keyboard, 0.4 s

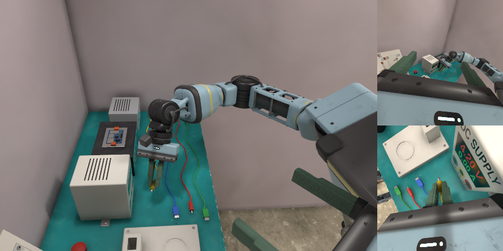R -71 615 526, -11 85 -52, -98 0 20, 11. L 116 262 199, -65 7 75, 76 1 66, 110. Base. Camera 1469, 3 61 79, 100 -5 0

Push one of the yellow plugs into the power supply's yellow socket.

R> s5 e25 x11
